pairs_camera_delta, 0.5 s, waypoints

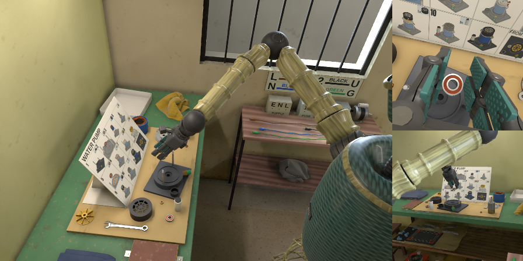R -154 87 1246, -63 52 58, 17 -64 75, 30. Base. Camera 1065, 5 -76 -65

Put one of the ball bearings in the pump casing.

position x=+22 y=+71 z=+42 rotation rx=-0.3 ry=-0.3 rz=-0.7 grip=-8 | base forward=+0 left=+0 turn_left=+0.0
